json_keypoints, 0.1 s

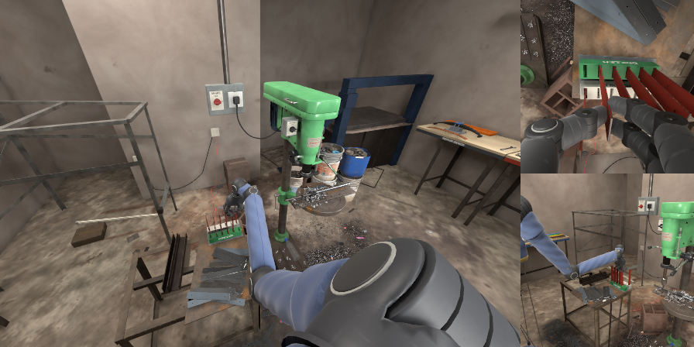R 884 -591 229, 33 0 -95, 40 91 14, 0, tips 0 -10 176, 15 9 177, -15 9 178. Base. Head -45 32. Camera 121 -71 1084, 60 -60 -53, -71 -71 0
{"arm": {"points": [844.5, -590.2, 342.6, 879.7, -599.7, 227.8, 887.7, -581.6, 230.5], "thumb": [0.0, -9.6, 175.8], "index": [15.2, 9.4, 177.4], "middle": [-15.2, 8.9, 177.8]}, "base": [0.0, 0.0, 0.000], "head": [-0.786, 0.558]}

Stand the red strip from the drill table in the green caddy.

{"arm": {"points": [846.9, -605.8, 333.0, 885.5, -601.8, 219.1, 892.8, -583.8, 223.9], "thumb": [0.0, 16.9, 161.3], "index": [15.2, -13.7, 165.1], "middle": [-15.2, -15.4, 165.4]}, "base": [0.1, 0.0, 0.000], "head": [-0.784, 0.557]}
